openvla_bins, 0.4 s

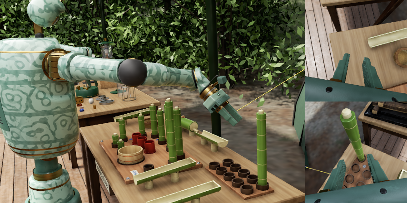R 297 66 1342, 67 71 -20, -51 25 -83, 45. L -338 -97 2127, 12 73 67, 99 -6 -11, 28. Base. Camera 660, -8 -97 -23

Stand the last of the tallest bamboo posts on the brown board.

153 143 116 128 129 129 103 128 128 128 128 128 128 65 128 128 128
